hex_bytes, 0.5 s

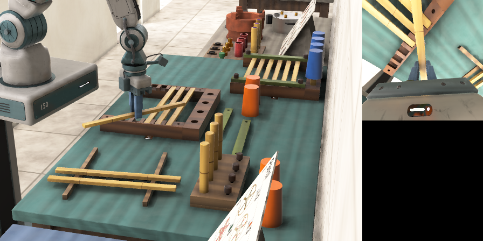R -131 671 1616, 0 100 -1, 53 0 -85, 17. Base. Camera 1542, 0 40 92, 100 0 0

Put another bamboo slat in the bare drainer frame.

B2347D81A7E97F23B1FFF800800800
